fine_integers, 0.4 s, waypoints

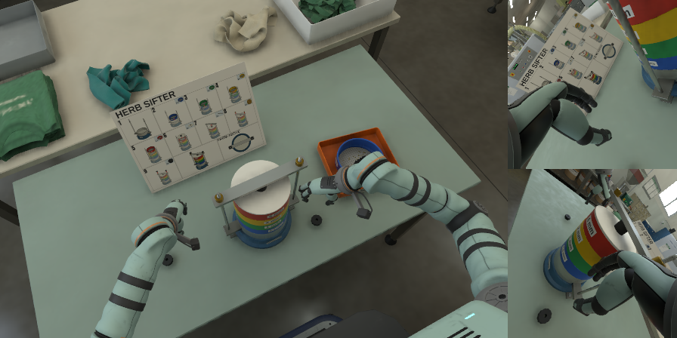R 456 -123 205, 0 1 -100, 64 77 0, 43, tips 13 12 104, 18 67 105, 4 67 105. L 568 216 175, 0 0 -100, -91 41 0, 42, tips 13 -12 105, 18 -66 105, 3 -67 105. Base. Camera 194 154 1062, 43 -18 -89, -43 -90 -3
45559,-12325,20508,-10740,-29481,-93,4272,1284,1158,10409,1780,6673,10509,374,6707,10479,56793,21641,17537,-17005,26409,6,4216,1295,-1193,10463,1807,-6635,10508,316,-6703,10510,0,0,0

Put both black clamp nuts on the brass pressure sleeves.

45603,-15115,4769,-6729,-30652,8,4283,1263,1150,10409,1803,6733,10542,378,6695,10478,54473,30635,4624,-21289,23071,70,4206,1303,-1162,10462,1809,-6670,10508,321,-6778,10501,-16,10,-2
